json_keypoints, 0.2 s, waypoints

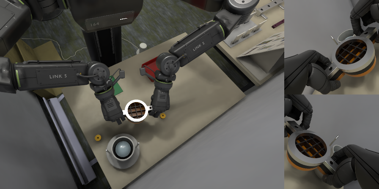R 468 -83 133, 8 10 -99, 100 3 9, 13, tips 13 21 105, 21 49 105, 5 46 106, -9 36 47, -18 35 43. L 490 45 133, 5 -13 -99, -93 36 -9, 14, tips 12 -21 104, 19 -49 105, 5 -46 106, -8 -36 47, -18 -35 43. Base. Camera 640 -124 722, -35 24 -90, 38 92 10
{"right": {"points": [457.7, -95.6, 252.1, 451.2, -83.6, 131.7, 484.6, -82.7, 134.7], "thumb": [13.4, 21.2, 104.5], "index": [20.6, 48.8, 105.1], "middle": [5.0, 45.7, 105.5], "ring": [-8.5, 35.6, 47.2], "little": [-18.3, 35.1, 42.7]}, "left": {"points": [484.2, 61.0, 251.7, 474.2, 51.2, 131.3, 505.5, 39.0, 134.4], "thumb": [12.5, -21.3, 104.1], "index": [19.3, -49.1, 105.1], "middle": [4.9, -46.2, 105.5], "ring": [-8.3, -35.9, 46.8], "little": [-18.3, -34.8, 43.1]}, "base": [0.0, 0.0, 0.000]}

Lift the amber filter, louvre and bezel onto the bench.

{"right": {"points": [449.2, -88.8, 185.0, 449.0, -76.2, 65.3, 468.9, -75.6, 67.0], "thumb": [13.8, 39.0, 99.4], "index": [18.9, 41.6, 102.6], "middle": [4.6, 37.7, 101.7], "ring": [-9.0, 35.1, 46.9], "little": [-18.0, 35.1, 42.6]}, "left": {"points": [475.2, 68.0, 183.6, 470.8, 56.0, 63.9, 489.3, 48.8, 65.6], "thumb": [12.7, -36.8, 99.4], "index": [18.1, -41.6, 102.3], "middle": [4.6, -39.6, 102.2], "ring": [-8.4, -35.1, 47.2], "little": [-18.0, -34.8, 43.2]}}
